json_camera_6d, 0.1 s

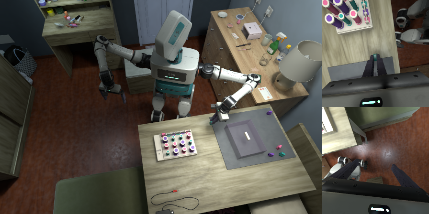R -322 -50 1333, 1 50 86, -98 -19 12, 128. L 374 104 1369, -18 52 84, -14 -86 50, 11. Base. Camera 1375, -1 -50 -86
{"right": {"position": [-0.322, -0.050, 1.333], "rotation": [-0.220, 0.843, -0.491, -0.976, -0.186, 0.116], "gripper": 0.128}, "left": {"position": [0.374, 0.104, 1.369], "rotation": [-0.975, 0.029, -0.222, -0.139, -0.856, 0.498], "gripper": 0.011}, "base": [0.000, 0.000, 0.000]}

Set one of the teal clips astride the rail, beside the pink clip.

{"right": {"position": [-0.322, -0.050, 1.333], "rotation": [-0.220, 0.843, -0.491, -0.976, -0.186, 0.117], "gripper": 0.128}, "left": {"position": [0.322, 0.112, 1.353], "rotation": [-0.974, 0.029, -0.226, -0.141, -0.855, 0.499], "gripper": 0.000}, "base": [0.000, 0.000, 0.000]}
